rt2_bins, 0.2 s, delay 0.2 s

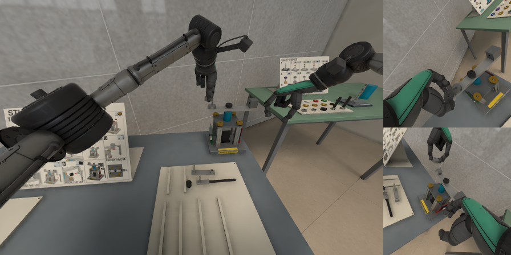R 636 -249 973, -13 14 -98, 73 69 0, 38, tips 15 20 124, 24 73 126, 6 73 125, -9 40 66, -22 39 59. L 684 -5 1027, -1 0 -100, -100 7 1, 24, tips 15 -25 124, 24 -63 125, 6 -65 125, -10 -42 56, -22 -42 51. Base. Head 6 21. Camera 202 10 1211, 82 10 -57, 10 -99 -3

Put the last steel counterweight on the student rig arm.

0 128 128 128 128 128 128 155 128 128 128 128 128 128 128 128 128 128 128 128 128 128 128 131 127 124 128 128 127 229 128 128 128 128 128 128 128 128 128 128 128 128 128 128 128 128 128 128 128 128
